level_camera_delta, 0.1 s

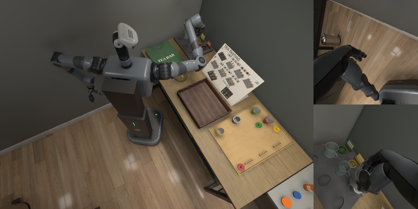R 331 953 1127, 1 100 -4, 65 2 76, 38, tips 17 18 124, 26 72 125, 6 74 125, -14 43 56. L -667 1317 698, 47 85 -23, 86 -40 32, 96, tips 17 13 122, 29 -106 123, 6 -107 125, -18 -107 121. Base. Camera 2000, -4 91 41, 100 4 0

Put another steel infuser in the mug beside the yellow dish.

R493504552501491499485t501515498i499493499m500489497r500499500 L500500500 B500500500
